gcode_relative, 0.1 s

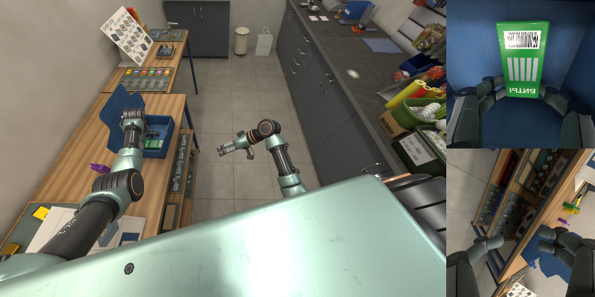R 450 -112 104, 16 70 -70, -35 70 62, 50, tips 0 -34 131, 12 33 132, -12 33 132. L 656 264 22, 14 18 -97, -94 33 -7, 49, tips 0 37 145, 12 -30 146, -12 -29 146. Base. Camera 120 -18 709, 50 -13 -86, -26 -97 0

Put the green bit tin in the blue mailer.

T1 G91 G1 X0.0 Y0.0 Z0.0 A0.0 B0.0 C0.0 S49.6
T2 G91 G1 X-0.3 Y0.4 Z0.6 A0.0 B0.0 C0.0 S36.8
T2 M100 (thumb) 0.0 6.1 1.0
T2 M100 (index) 0.0 -5.0 1.0
T2 M100 (middle) 0.0 -5.0 1.0
